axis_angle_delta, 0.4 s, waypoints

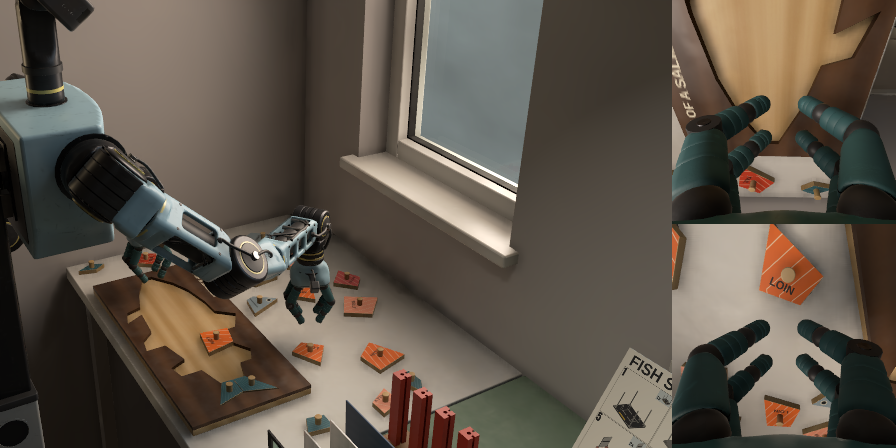R 527 -101 890, 0 0 -100, -92 40 0, 23, tips 19 -20 131, 19 20 131, -19 19 131, -19 -19 131. L 288 220 904, 0 0 -100, -100 0 0, 23, tips 19 20 131, 19 -20 131, -19 -20 131, -19 19 131. Base. Camera -289 -1410 1872, 50 74 -44, 84 -54 3

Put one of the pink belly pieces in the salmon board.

right position: -0.2 -0.1 0.1; rotation: 0.00 -1.00 0.02 0.2; gripper: 2.3; thumb: 0.0 0.0 0.0; index: 0.0 0.0 0.0; middle: 0.0 0.0 0.0; ring: 0.0 0.1 0.0
left position: -0.2 -0.1 0.1; rotation: 0.79 -0.62 -0.03 0.1; gripper: 2.3; thumb: 0.0 -0.1 0.0; index: 0.0 0.0 0.0; middle: 0.0 0.0 0.0; ring: 0.0 0.0 0.0
base: 1.1 0.4 0.0
